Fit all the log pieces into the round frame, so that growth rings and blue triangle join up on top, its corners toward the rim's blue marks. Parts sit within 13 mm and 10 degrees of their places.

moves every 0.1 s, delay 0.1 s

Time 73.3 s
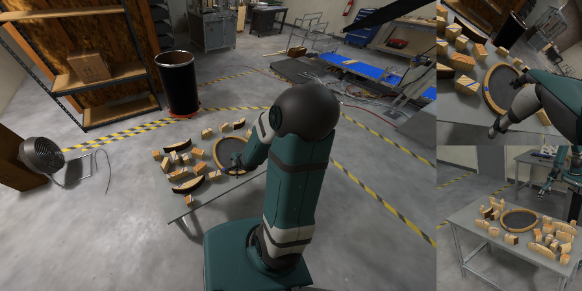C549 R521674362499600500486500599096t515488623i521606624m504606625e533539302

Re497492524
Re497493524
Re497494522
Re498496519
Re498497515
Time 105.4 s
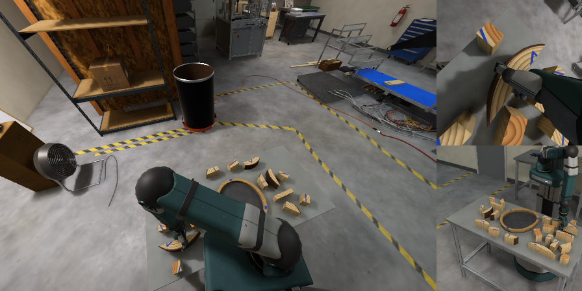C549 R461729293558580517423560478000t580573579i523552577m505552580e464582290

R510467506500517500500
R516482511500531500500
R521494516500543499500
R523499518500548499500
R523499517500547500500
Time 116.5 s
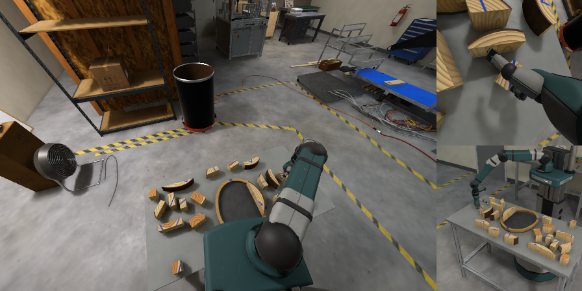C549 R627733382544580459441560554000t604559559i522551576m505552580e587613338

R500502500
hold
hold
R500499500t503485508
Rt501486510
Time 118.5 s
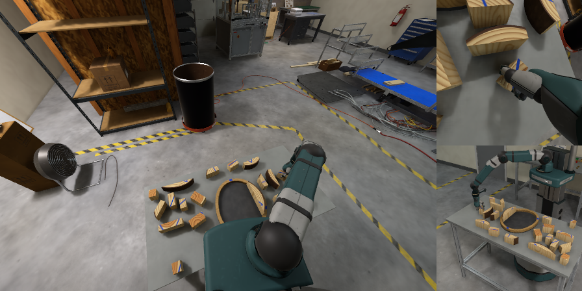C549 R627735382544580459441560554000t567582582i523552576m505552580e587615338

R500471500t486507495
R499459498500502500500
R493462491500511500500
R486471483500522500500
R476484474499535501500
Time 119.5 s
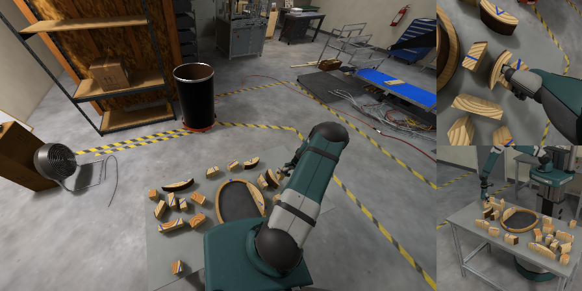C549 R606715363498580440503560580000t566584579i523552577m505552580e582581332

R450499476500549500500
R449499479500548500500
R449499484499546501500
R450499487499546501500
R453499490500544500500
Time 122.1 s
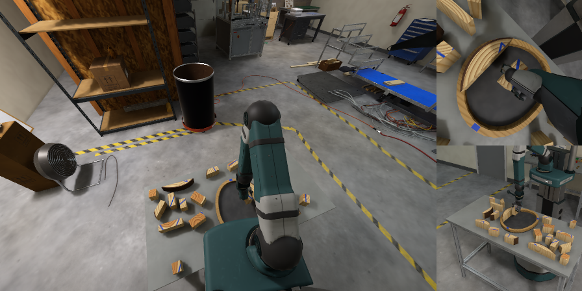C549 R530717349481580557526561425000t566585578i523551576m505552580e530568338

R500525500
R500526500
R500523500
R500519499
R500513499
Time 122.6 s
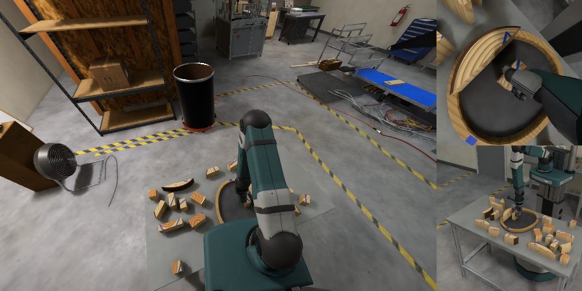C549 R530730349480580557527560425000t566585578i523551576m505552580e529581344

R500507500
hold
hold
Rt511496499
Rt515493499
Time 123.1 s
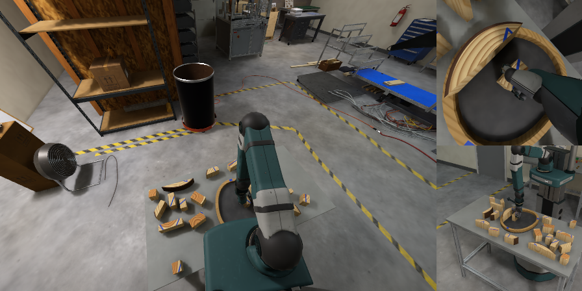C549 R530732348480580556527560424000t566584578i523551576m505552580e529585346

Rt515493498
Rt514492498
Rt511493497
Rt509494497
Rt507495497
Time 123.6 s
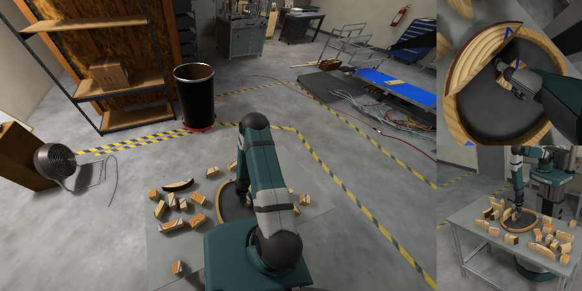C549 R530732349480580557527560425000t587574575i522551576m505552580e529585346

Rt506495497
Rt505495497
Rt504496498
Rt504496498
Rt504496498
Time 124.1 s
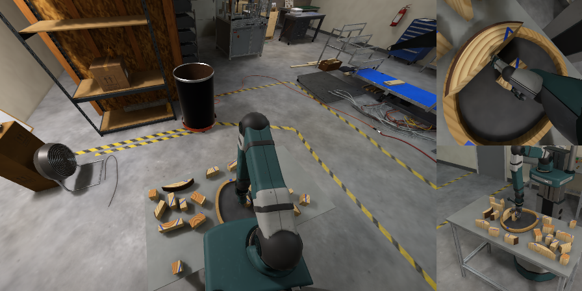C549 R530732349480580557527560425000t595567571i522551576m505552580e529585346

Rt507494493
R499502500500501500500
R499503499500502500500t504497494
R499503499500502500500t501500496
R498503499500503500500t502499496
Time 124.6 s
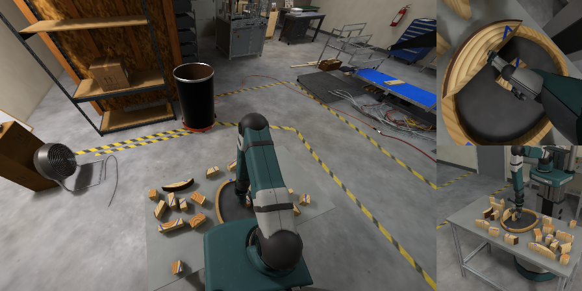C549 R530733348481580557525560424000t602561564i522551576m505552580e528586346

hold
Rt502498497
hold
R501500501
R504500502
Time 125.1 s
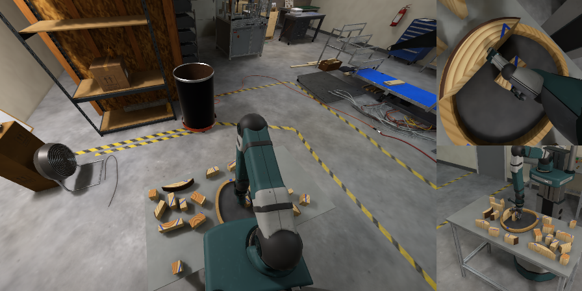C549 R529734348482580558524560424000t604559559i522551576m505552580e527587347

R508500503500501500500
R513500505
R516500506
R517500507
R516500507
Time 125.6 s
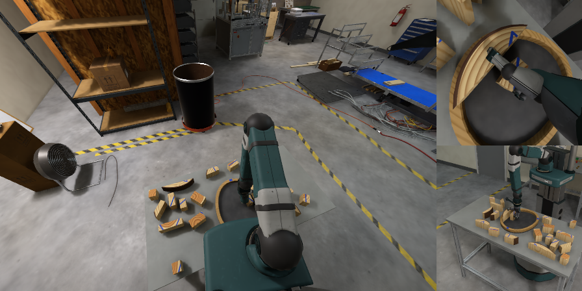C549 R536734351483580558523560424000t604559559i522551576m505552580e533587347

R514500505
R512500504
R509500504
R505499503
R500498500
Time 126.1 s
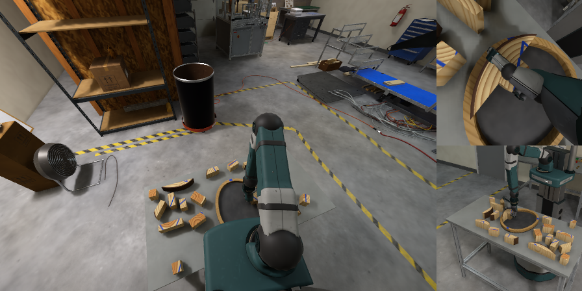C549 R542734353483580558523560423000t605559559i523551576m505552580e541587347

R497496499
R496491499
R497483498
R500470495
R502461493
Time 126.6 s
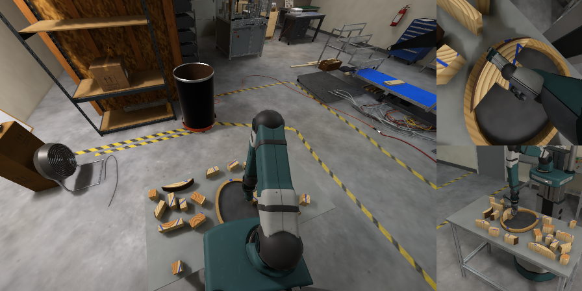C549 R541728352483580558523560424000t605559559i522551576m505552580e540582345

R504467489500501500500
R504479487500502500500
R503489491
R501495496
hold
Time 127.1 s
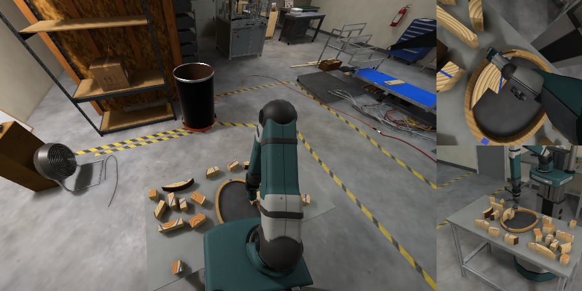C549 R542715347484580558521561423000t605559559i522551576m505552580e541568337

hold
hold
R500500500500495500500
R501500501500488500500
R502501502500480500500
R503501503500471500500
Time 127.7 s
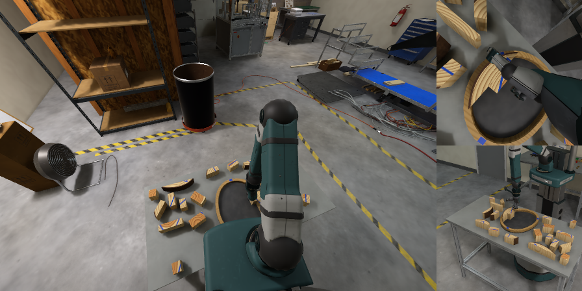C549 R542715347479580557528561425000t605559559i522551576m505552580e542567337

R506501504500463500500
R510502504500457500500
R514502504500454500500
R517502504500454500500
R520502506500455500500
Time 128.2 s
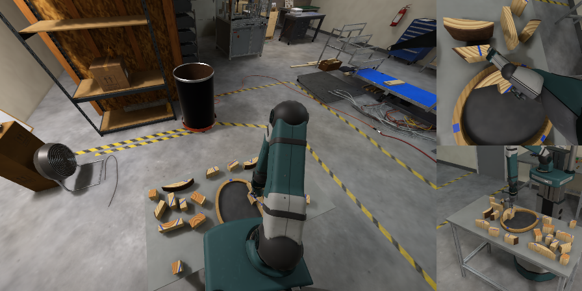C549 R545716348447580529570560462000t605559559i522551576m505552580e550568337

R523502507500454500500
R527502509500453500500
R529501511500453500500
R531501514500452500500
R533502517500451500500
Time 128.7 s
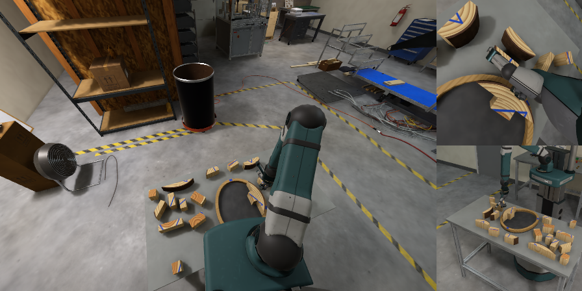C549 R558717351444580478574560529000t605559559i522551576m505552580e562571335

R535502522500451500500
R535502525500451500500
R533501528501451500500
R531501530501452500500
R526501529500457500500
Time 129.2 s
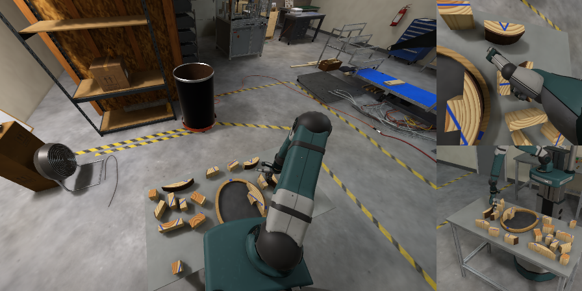C549 R578718362483580442522560577000t605559559i522551576m505552580e569578337

R520502525500465500500
R513501518501476500500
R507500511501486500500
R504500506500493500500
R502500502500496500500
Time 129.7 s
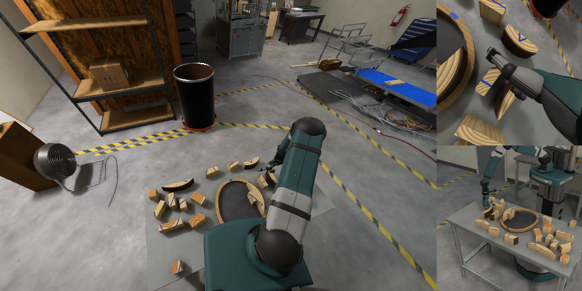C549 R589718374517580442477560576000t605559559i522551576m505552580e571584340

hold
hold
R499500500
hold
R499500498t501499500
R496497489
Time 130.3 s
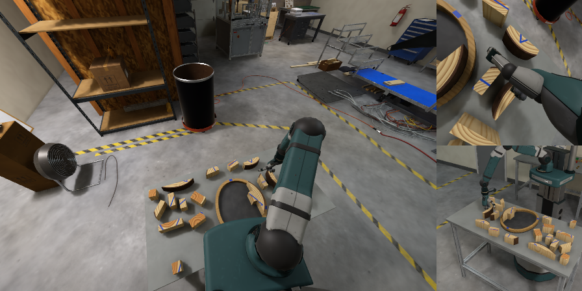C549 R589718375519580443474560576000t605559559i522551576m505552580e571585340

R493495479
R491499474t501499499
R491506476
R495518486
R499529496
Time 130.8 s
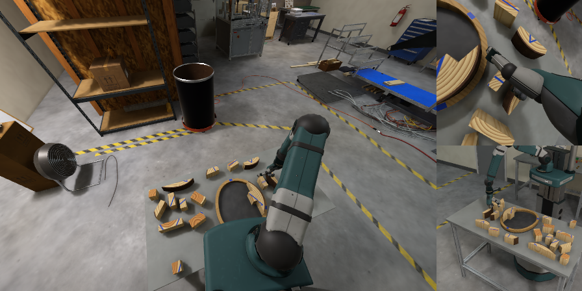C549 R586718365519580443474560576000t606558558i522551576m505552580e570580338

R500532500
R500529500
R500522500
R500514500
R500506500
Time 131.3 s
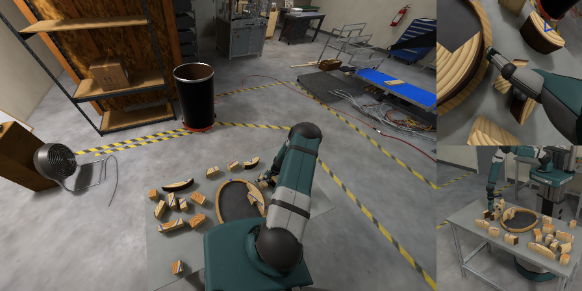C549 R586733363519580443474561575000t606558558i522551576m505552580e573592342

hold
R500500500
hold
Rt503484508
Rt500486511
Rt489505516
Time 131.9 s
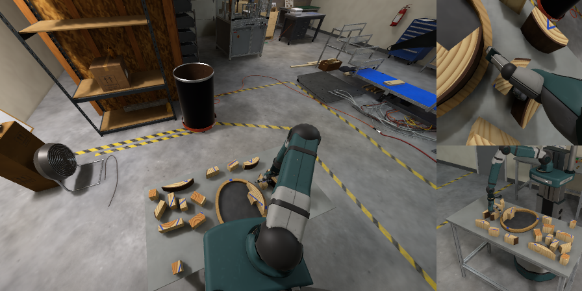C549 R586735363519580443474560576000t607555560i522551576m505552580e573594342

Rt486513515
Rt485513513
Rt482515508
Rt482515505
Rt482515503
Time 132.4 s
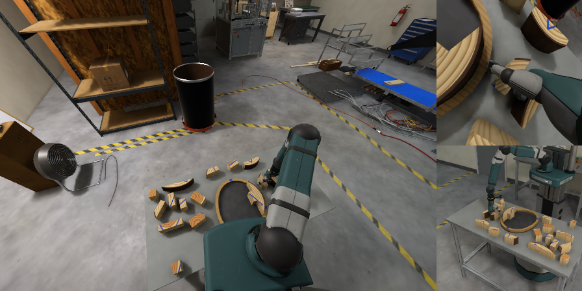C549 R586735363519580443474560576000t590562581i522551576m505552580e573594342

Rt483514501
Rt487510500
Rt490507499
Rt491506496
Rt489507494
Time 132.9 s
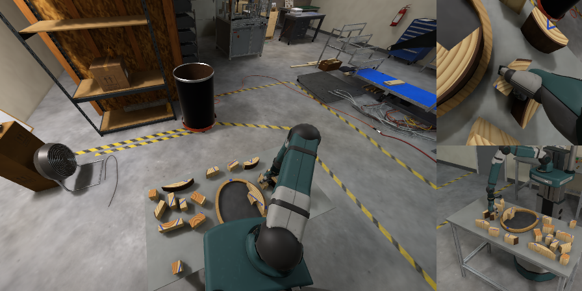C549 R586735363519580443474560576000t568580584i522551576m505552580e573594342

Rt489506496
Rt487506496
R500499500t486507496
R500494500
R500487500t486507496
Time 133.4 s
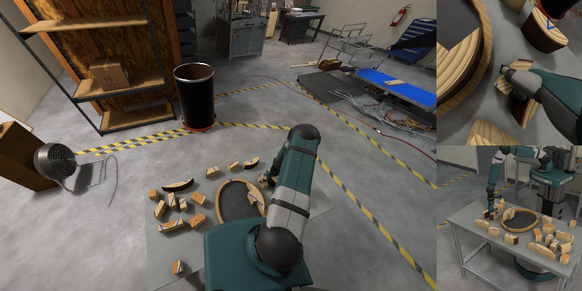C549 R586735363519580443474560576000t566583580i523552576m505552580e573594342

R500473500
R500462500
R500463500
R499471500
R500483500
